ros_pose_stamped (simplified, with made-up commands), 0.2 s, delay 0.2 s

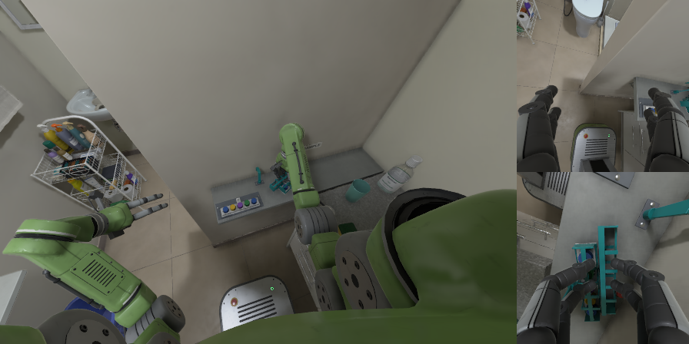R 521 -266 967, 0 -1 -100, 90 43 -1, 21, tips 18 -18 147, 18 19 147, -18 19 147, -18 -19 147. L 448 288 1077, 55 -25 -80, 8 -94 34, 126, tips 18 74 147, 18 -74 147, -18 -74 147, -18 74 147. Base. Head -16 53. Camera 104 -20 1624, 58 -17 -80, -28 -96 0
right_pose: {position: {x: 0.5214, y: -0.2662, z: 0.9674}, orientation: {x: 0.535, y: 0.845, z: -0.005, w: 0.000}}
right_gripper: {position: 0.0213}
right_thumb: {thumb_x: 0.0184, thumb_y: -0.0183, thumb_z: 0.1465}
right_index: {index_x: 0.0184, index_y: 0.0190, index_z: 0.1468}
right_middle: {middle_x: -0.0184, middle_y: 0.0190, middle_z: 0.1467}
right_ring: {ring_x: -0.0184, ring_y: -0.0188, ring_z: 0.1470}
left_pose: {position: {x: 0.4485, y: 0.2879, z: 1.0771}, orientation: {x: 0.945, y: 0.085, z: 0.275, w: 0.154}}
left_gripper: {position: 0.1261}
left_thumb: {thumb_x: 0.0184, thumb_y: 0.0740, thumb_z: 0.1466}
left_index: {index_x: 0.0184, index_y: -0.0741, index_z: 0.1465}
left_middle: {middle_x: -0.0184, middle_y: -0.0741, middle_z: 0.1465}
left_ring: {ring_x: -0.0184, ring_y: 0.0741, ring_z: 0.1465}
base: {forward: 0.0000, left: 0.0000, turn_left: 0.000}
head: {pan: -0.280, tilt: 0.924}

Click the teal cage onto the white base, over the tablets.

right_pose: {position: {x: 0.5210, y: -0.2666, z: 0.9556}, orientation: {x: 0.535, y: 0.845, z: -0.005, w: 0.001}}
right_gripper: {position: 0.0159}
right_thumb: {thumb_x: 0.0184, thumb_y: -0.0168, thumb_z: 0.1468}
right_index: {index_x: 0.0184, index_y: 0.0165, index_z: 0.1467}
right_middle: {middle_x: -0.0184, middle_y: 0.0171, middle_z: 0.1469}
right_ring: {ring_x: -0.0184, ring_y: -0.0165, ring_z: 0.1469}
left_pose: {position: {x: 0.4484, y: 0.2879, z: 1.0771}, orientation: {x: 0.945, y: 0.085, z: 0.275, w: 0.154}}
base: {forward: -0.0001, left: 0.0000, turn_left: 0.000}
